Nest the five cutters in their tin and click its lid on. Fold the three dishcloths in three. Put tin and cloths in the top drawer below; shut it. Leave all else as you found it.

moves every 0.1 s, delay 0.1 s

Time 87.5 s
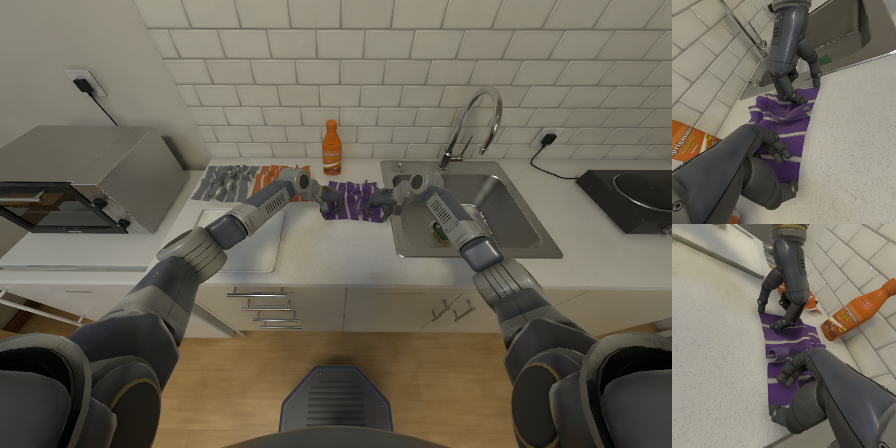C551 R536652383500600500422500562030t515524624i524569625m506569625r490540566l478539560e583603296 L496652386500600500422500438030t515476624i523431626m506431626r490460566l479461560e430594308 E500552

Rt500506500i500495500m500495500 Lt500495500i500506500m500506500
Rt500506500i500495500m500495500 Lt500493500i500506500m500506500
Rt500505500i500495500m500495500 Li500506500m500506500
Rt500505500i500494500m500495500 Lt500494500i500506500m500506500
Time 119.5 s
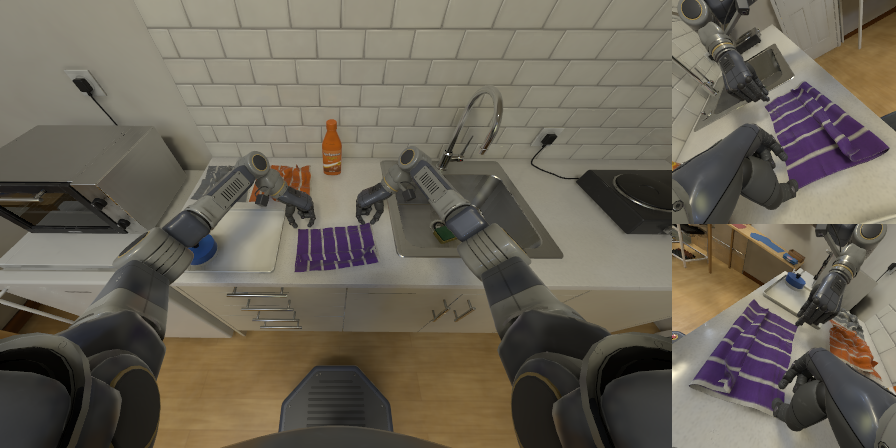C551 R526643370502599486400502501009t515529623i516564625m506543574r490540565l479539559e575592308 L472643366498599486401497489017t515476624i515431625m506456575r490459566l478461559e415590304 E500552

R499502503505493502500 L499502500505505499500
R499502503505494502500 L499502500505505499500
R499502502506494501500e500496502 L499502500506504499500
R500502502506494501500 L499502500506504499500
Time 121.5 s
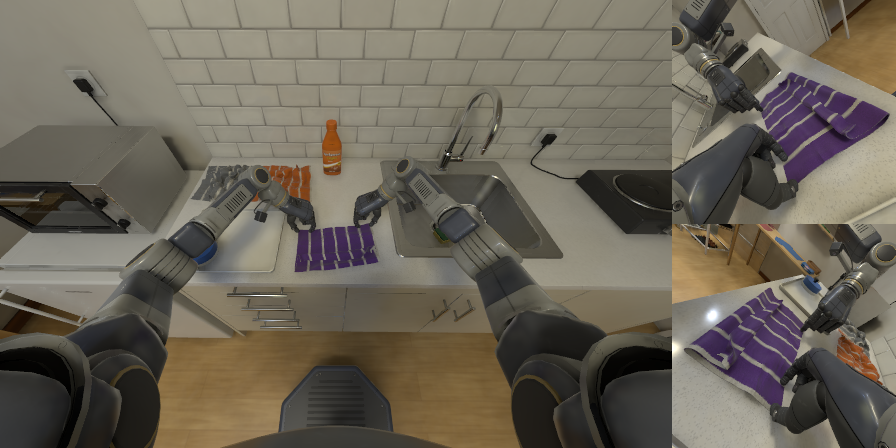C551 R525652374500600500401500485017t515524624i515569625m506543575r490540566l479539560e572593308 L472652368500600500400500500017t515476624i515431625m506456575r490459566l478461559e416595301 E500552

hold
Rt500504500i499497500 L500501499500500500500t500496500i500503500
R500501498500500502500t500505500i500496500 L501501499500500498500t500495500i500504500
R499501498500500503500i500495500 L501501499500500497500t500495500
R498501498499500502500t500504500i500495500 L502501499t500496500i500504500
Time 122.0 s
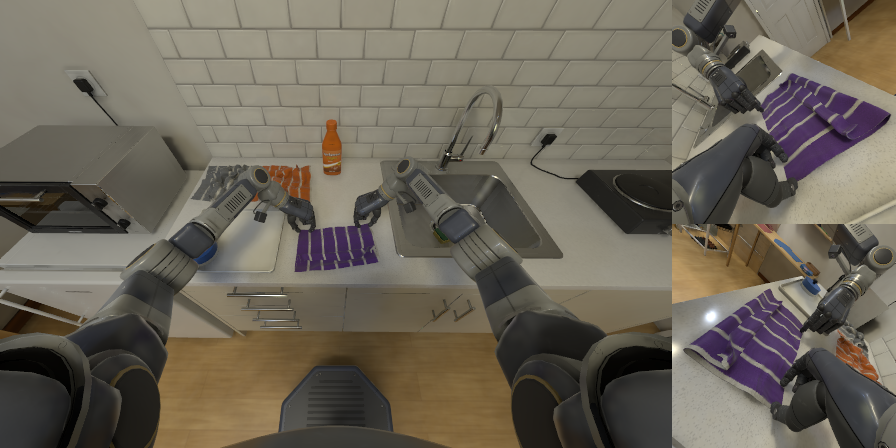C551 R525651374498600500401498485012t515528624i515566625m506543574r490540566l479539560e572593308 L472652368502600500400502500013t515473624i515434625m507456575r490459566l478461559e416596301 E500552

R497502498t500504500i500495500 L503501498t500495500i500504500
R497502499i500495500 L503501498t500495500i500504500
R498502498t500504500i500495500 L503501499t500495500i500504500e501497502
R498502498t500504500i501495500 L504502499t500494499i500504500
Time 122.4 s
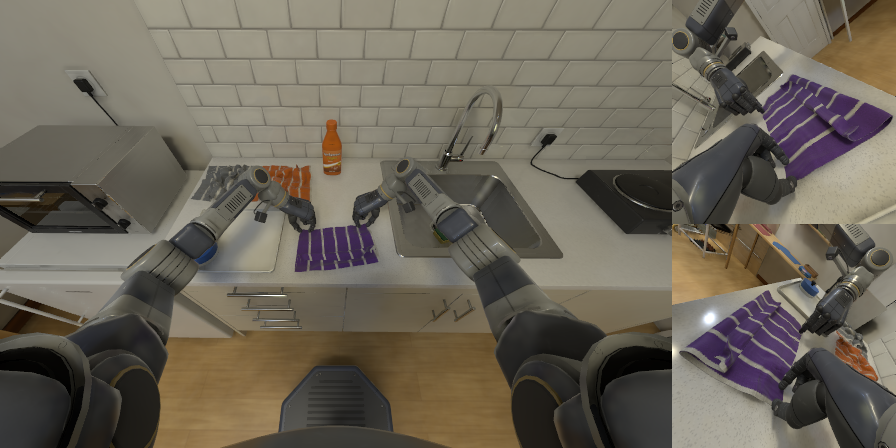C551 R523651374497600500401497485005t515531624i515560626m506543574r490540566l479539560e571593309 L473651368503600500400503500008t515470625i516438625m507456575r490459566l478461559e417596301 E500552

R498502498i501494500 L504502499t500494499i500504500
R497502498t501504500i501494500 L504502499t500494499i501505500
R497502498t501505500i501494499 L504501499t500495500i500504500
R497502497t500505500i501494499 L504501498t500496500i500504500
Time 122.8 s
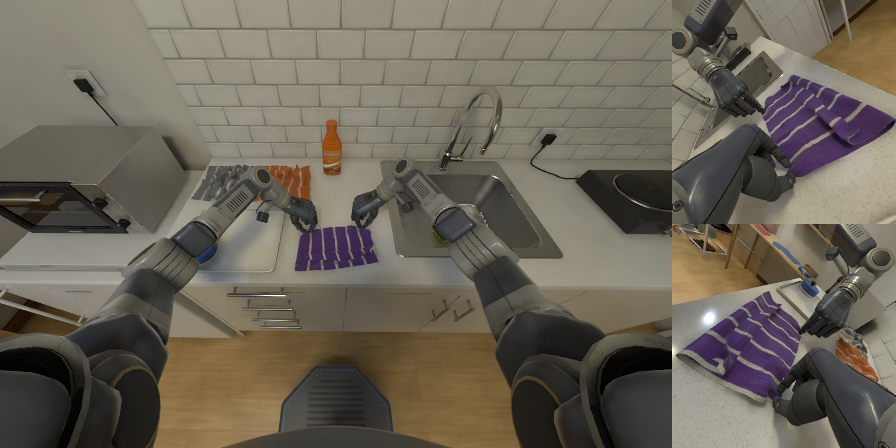C551 R522651374497600500401497485000t515535624i516554626m506543574r490540566l479539560e571593309 L474652368503600500400503500000t515465624i516444625m506456575r490459566l478461559e417595302 E500552

R497502497t500505500i501494499 L503501498t500496500i500504500
Rt500505500 Lt500495500i500504500
Rt500506500i500496499 Lt500494500i501505499
Rt500507499 Lt500493500i501506499
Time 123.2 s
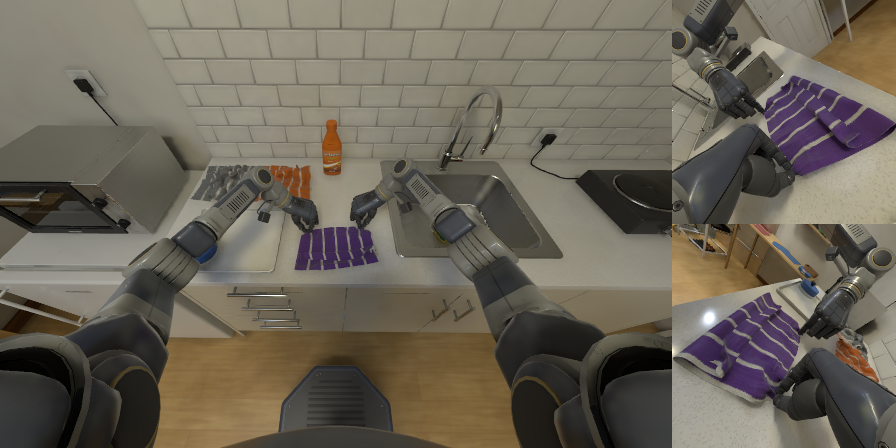C551 R522651374497600500401497485000t515538625i517550625m506543575r490540566l479539560e570593309 L475652368503600500400503500000t515462625i516447626m506456575r490459566l478461559e417595302 E500552

Rt500508499 Lt500492499
Rt501506499 Lt500492499i500502500
Rt502514495i502488495m500500498r500500498l500500498 Lt502485495i502511496m500500498r500500499
Rt504524489i505477489m500500497r500500497 Lt503474489i504523489m500500497r500500497l501500497
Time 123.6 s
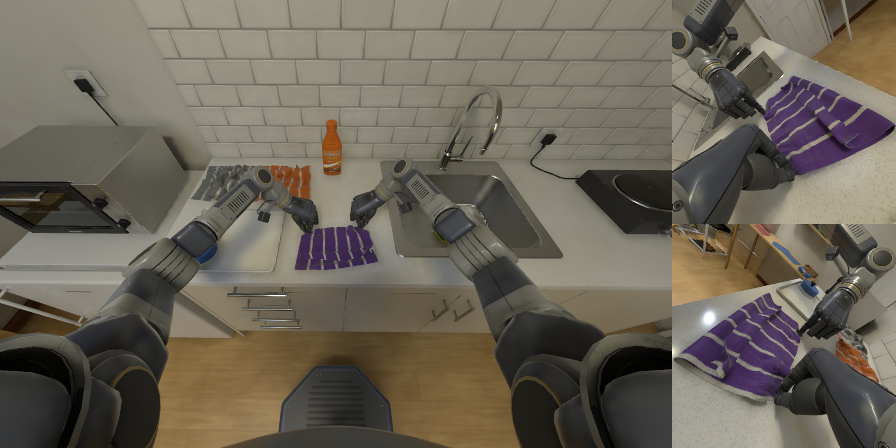C551 R521651374497600500401497485000t514540626i517551625m506543574r490540566l479539560e570593309 L475651368503600500400503500000t514460626i517449626m506456575r490459566l478461559e417595302 E500552

Rt505531485i506471484m500500497l501500497 Lt504467485i506530484m500500497
Rm500500497r500500497 Lm500500497r500500497
Rm500500497r500500497l501501497 Lm500500497r500500497l501500498
Rm500500497 L501501499m500500497l500500498
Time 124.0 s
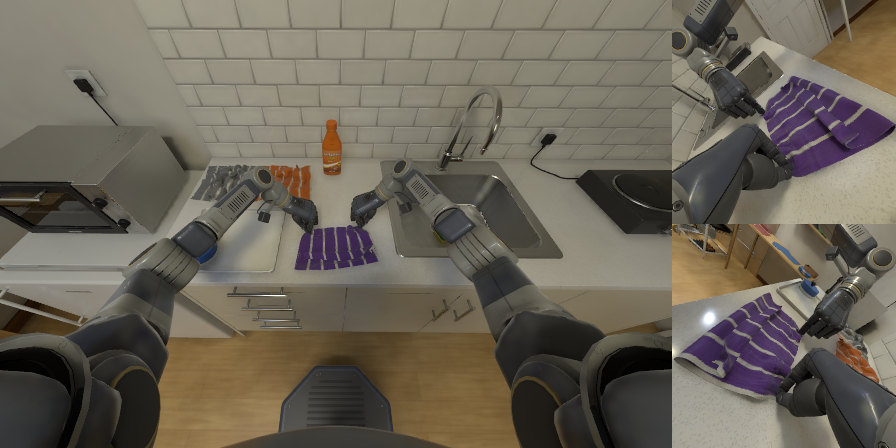C551 R521652373497600500401497485000t511542624i517549625m506543570r490540563l479539557e570593309 L475652368503600500400503500000t511456625i517450625m506456571r490460563l479461556e417595302 E500552

Rt507529486m500500497r500500497l500500498 Lm500500497r500500497l500500498
R500500499m500500497l500500498 L501499499m500500497l500500498
R500497498m500500497r500501497l500500498 L501497499i506529484m500500497r500499497l500499498
R501493497m500500497r500501497l500501498 L500493498m500500497l500499498
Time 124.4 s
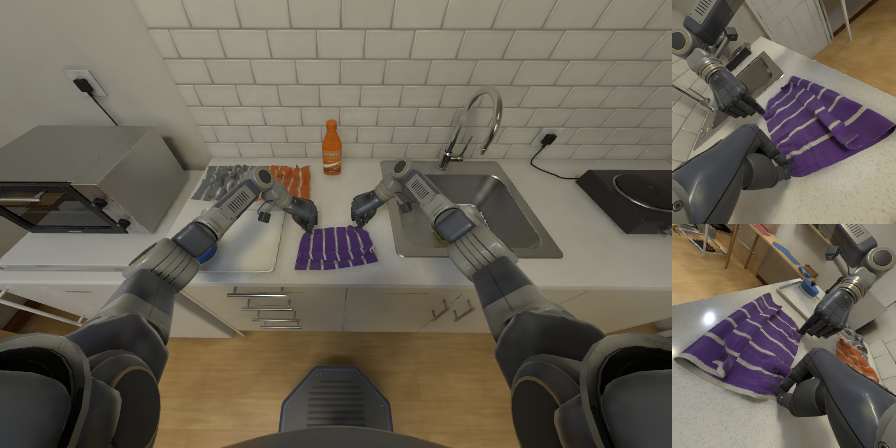C551 R521651373497600499401497485000t511543624i517549625m506543567r490540559l479540554e570593308 L475652368503600500400503500000t510456625i517450625m506456567r490460559l479461554e417596302 E500552

R501489497l500501498 L500488497m500500497r500499498
R500486496m500501498r500501498 L500486497m500500497r500499498l500499499
R500485496l500501499 L500486497m500499498l500499499
R500486497t507522491i504480491m500501499r500502499 L500486497r499499499l500499499
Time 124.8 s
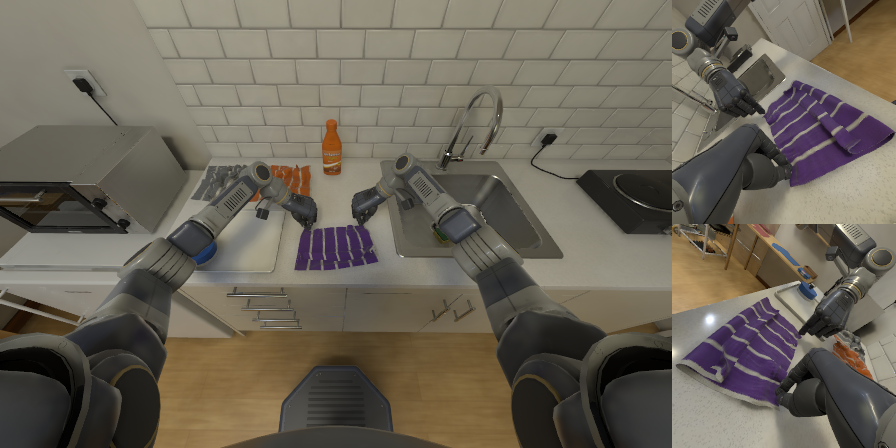C551 R522647372497600500401497485000t511543624i517549625m506544564r490541556l478541551e572593308 L475647367503600500400503500000t510456625i517450625m506455564r490458557l478459552e416595301 E500552

R500487498m500501500r500501500 L500486497t505501500i500499500m500501503r499500503l501501502
R500489498t505510497i501492497m500500501r500501501l501500501 L500489498m500502506r500501506l501502505
R500491498t504501500i500502501m500499505r500499504l501499504 L500492498t505490496i502510497m500501505r500501504l501501504
R500494498t503501500i500503501m500499507r500498506l501498505 L500495498t504484494i503515494m500500497r500499497l500499498
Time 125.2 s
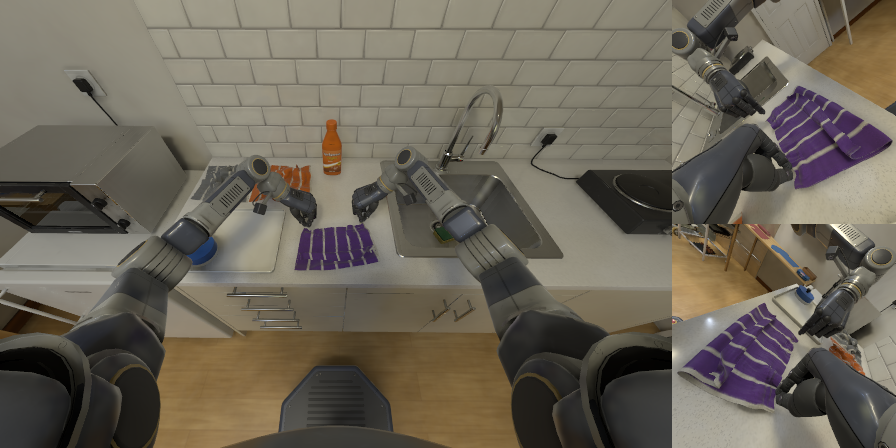C551 R521642372497600499401497485000t511541625i517549625m506545563r490543556l478542551e574592308 L475642367503600500400503500000t513459625i517448626m506456567r490459559l479460554e414593301 E500552

Rt502504498i501498499m500499506r500498506l500498505 Lt502492497i501508498m500500497r500500497l500499498
Rt502505498i501496499m500500503r500499503 Lt502496498i499503499m500500497r500499497l500499498
Rt502506498i501495498l500500501 Lt501497499m500500501r500500501
Rm500500499r500501499l501501499 Lt501498499i499500500m500500503r500500503l500501502
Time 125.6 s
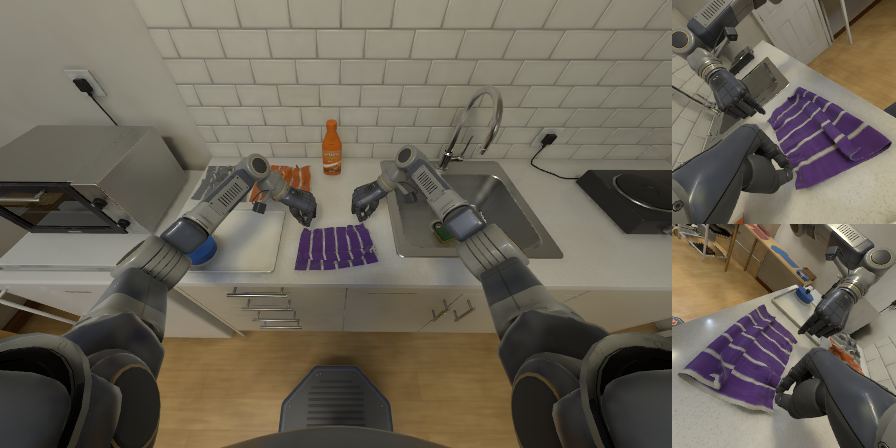C551 R521641372497600499401497485000t513541624i517552626m506543571r490540563l478539557e574592308 L475641366503600500400503500000t513459625i518450625m506456565r490458558l478459553e414593301 E500552

Rm500500498r500501498l501501498 Lt502497499m500500505r500501504l501501504
Lt502496498i500501499m500500505r500501504l501501504
Rt502505498i501496499l500500499 Lt502494498i501503499m500500502
Rm500500499 Lr500500499l500500499
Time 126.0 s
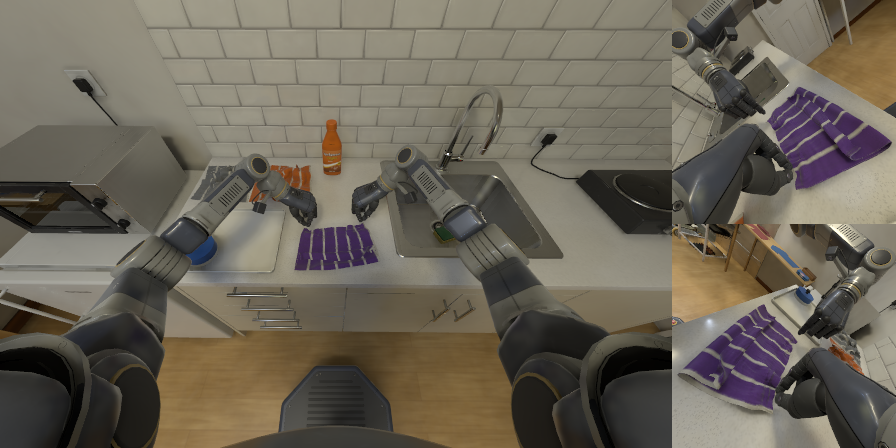C551 R521641372497600499401497485000t513541624i518552625m506544569r490541561l479540555e574592308 L475641366503600500400503500000t513459624i518449626m506456570r490459562l479460557e414593301 E500552

R500500498t501502499i500498500 Lt502497499i501502500r500500499l500500499
R500501498t501493500i500507501m500500502r500500502l500500501 L501501499t501506500i499494501m500500501r500500501l500500501
R500503498t501484500i499516500m500500505r500498503l500498503 L501503499t501516500i498484501m500500503l500501503
R500505497501500499500t501483500i499519500m500500506r500499505l500499504 L501504499t501518500i499481500m500500504r500500502
